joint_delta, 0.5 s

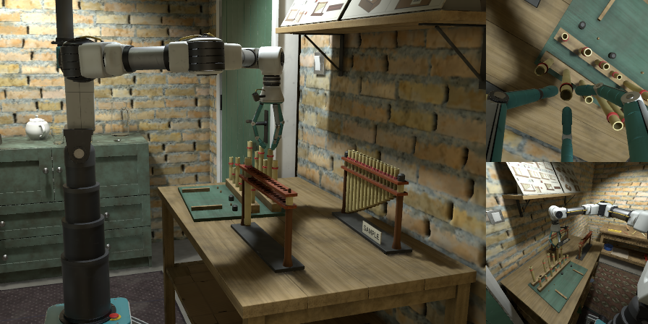R joints 94 36 -93 94 92 -88 -35, 632 -154 1023, 0 0 -100, -6 100 0, 30, tips 0 -22 200, 18 10 200, -18 11 200. Torso joints 412. Base. Camera 65 -1854 1333, 26 94 -20, 96 -26 1

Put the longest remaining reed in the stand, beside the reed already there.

R494501479503492525501501i499499500m501500500
